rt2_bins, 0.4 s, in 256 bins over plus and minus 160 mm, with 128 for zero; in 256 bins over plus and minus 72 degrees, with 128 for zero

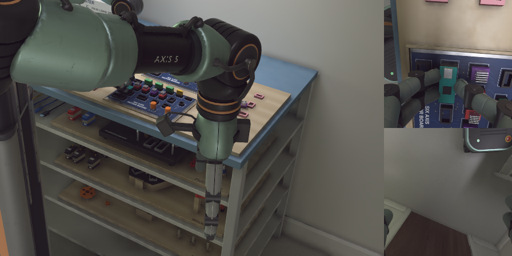R 327 -369 1069, 0 0 -100, 0 100 0, 126, tips 0 -75 146, 12 74 147, -12 74 147. L 124 377 830, -2 -5 -100, 49 87 -5, 13, tips 0 15 144, 12 -15 146, -12 -15 146. Base. Camera 266 -969 1584, 4 83 -55, 100 0 6

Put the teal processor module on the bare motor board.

0 128 128 128 128 128 128 0 128 128 128 128 128 128 128 128 128 128 128 121 128 128 128 254 128 128 128 128 128 128 128 128 128 128 128 128
